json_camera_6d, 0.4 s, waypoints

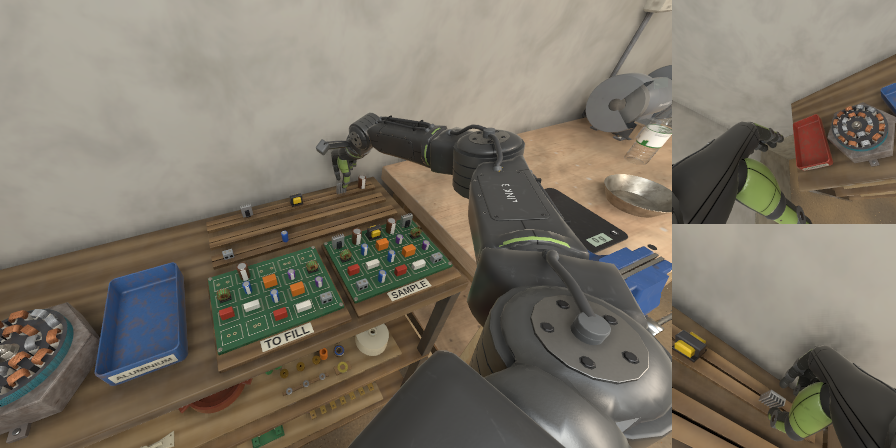R 15 -128 864, 0 72 69, -39 -63 67, 16, tips 15 24 124, 15 68 125, 6 43 74, -10 40 66, -22 40 59. L -569 156 148, 0 73 69, 66 51 -54, 96, tips 15 12 123, 21 -106 124, 4 -106 125, -13 -107 122, -28 -104 102. Base. Head -42 43. Camera 545, 0 -73 -69
{"right": {"position": [0.015, -0.128, 0.864], "rotation": [-0.920, 0.272, -0.282, -0.392, -0.634, 0.666], "gripper": 0.016, "thumb": [0.015, 0.024, 0.124], "index": [0.015, 0.068, 0.125], "middle": [0.006, 0.043, 0.074], "ring": [-0.010, 0.040, 0.066], "little": [-0.022, 0.040, 0.059]}, "left": {"position": [-0.569, 0.156, 0.148], "rotation": [0.749, -0.456, 0.482, 0.663, 0.513, -0.545], "gripper": 0.096, "thumb": [0.015, 0.012, 0.123], "index": [0.021, -0.106, 0.124], "middle": [0.004, -0.106, 0.125], "ring": [-0.013, -0.107, 0.122], "little": [-0.028, -0.104, 0.102]}, "base": [0.000, 0.000, 0.000], "head": [-0.725, 0.756]}

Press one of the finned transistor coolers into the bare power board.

{"right": {"position": [0.015, -0.121, 0.871], "rotation": [-0.920, 0.270, -0.284, -0.392, -0.629, 0.671], "gripper": 0.010, "thumb": [0.015, 0.028, 0.124], "index": [0.015, 0.062, 0.125], "middle": [0.006, 0.043, 0.074], "ring": [-0.010, 0.040, 0.066], "little": [-0.022, 0.040, 0.059]}, "left": {"position": [-0.569, 0.156, 0.148], "rotation": [0.749, -0.455, 0.482, 0.663, 0.513, -0.545], "gripper": 0.096, "thumb": [0.015, 0.012, 0.123], "index": [0.021, -0.106, 0.124], "middle": [0.004, -0.106, 0.125], "ring": [-0.013, -0.107, 0.122], "little": [-0.028, -0.104, 0.102]}, "base": [0.000, 0.000, 0.000], "head": [-0.724, 0.755]}
